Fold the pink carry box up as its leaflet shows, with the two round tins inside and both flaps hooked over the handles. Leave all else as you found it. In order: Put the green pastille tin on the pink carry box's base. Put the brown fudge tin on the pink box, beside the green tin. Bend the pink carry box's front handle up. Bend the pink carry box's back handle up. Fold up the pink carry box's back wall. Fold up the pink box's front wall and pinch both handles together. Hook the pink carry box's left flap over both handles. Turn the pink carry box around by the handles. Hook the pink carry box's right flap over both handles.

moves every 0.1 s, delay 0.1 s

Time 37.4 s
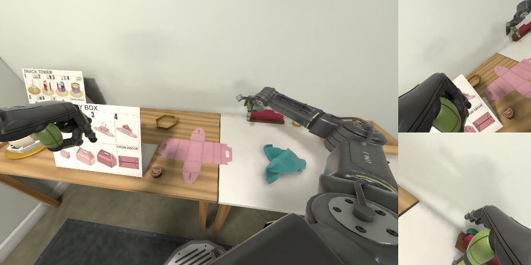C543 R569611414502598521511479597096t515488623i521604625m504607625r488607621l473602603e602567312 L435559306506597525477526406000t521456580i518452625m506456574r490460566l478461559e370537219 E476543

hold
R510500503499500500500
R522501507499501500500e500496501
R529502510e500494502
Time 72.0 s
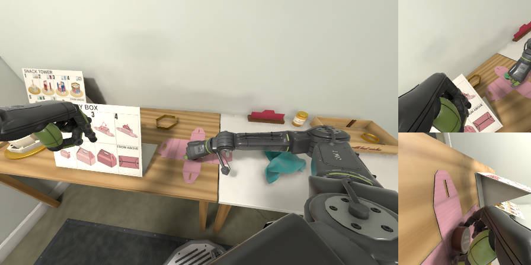C543 R492632352486581556403500475040t514509624i514582625m506545569r490541561l478540555e593576318 L435558306506596525477526406000t521456580i518452625m506456574r490460566l478461559e370537220 E476543

Rt501502500m500499504l500500502
Rl500500502
Ri502503500r500500502l501499502
Rt502503500r500501501 L501502500
R504506496r500501501 L506507503
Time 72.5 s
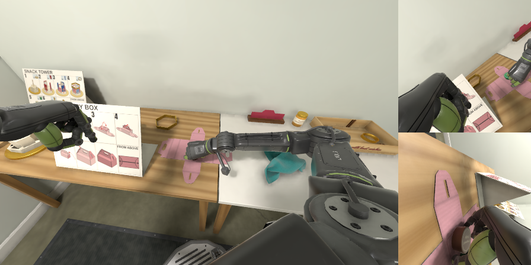C543 R492633352485581556403500475039t514509624i514582625m506544574r490539565l479539559e594576318 L435558306506596525477526406000t521456580i518452625m506456574r490460566l478461559e370537220 E476543

R509505493i503503501 L512513506
R514505490t503502501 L520520509500499500500
R518504489499499500500 L526525511500498500500
R520505488i502499500 L530529512
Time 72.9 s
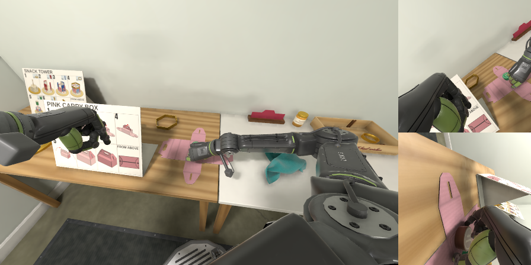C543 R496632349485581556403500475038t514513624i515588625m506544574r490540566l479539559e597576315 L442565308506596526477526406000t521456580i518452625m506456574r490460566l478461559e371537225 E476543

R520505488t502504500i501493500m500500499l500500499 L531529513500499500500
R519505488t502509499i501487500m500500497r500500497l500500498 L530529513500499500500
R518504489499499499500t503514498i501482499l501500497 L527527512500499500500
R514501491t502510499i501487500m500500497r500500497 L521522509500499500500e514502529
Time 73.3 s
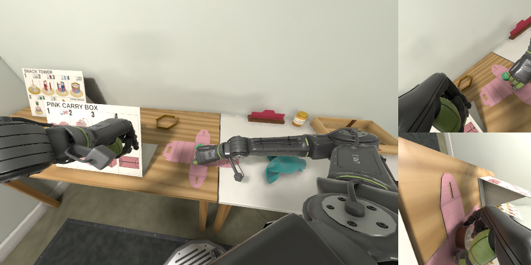C543 R503632345484581556403499474031t514518624i514583625m506544572r490540564l479539558e603572310 L454577314506597525479526406000t521456580i518452625m506456574r490460566l478461559e375538241 E476543

R509497494t501504500i501493500m500500497r500500497l501501497 L516517506500499500500
R504487497t500497501i500501500m500500497r500500497 L514514505500499500500
R500477498m500500499r500501499l500501499 L512513504
R499472499m500500502r500501502l500500502 L509510503
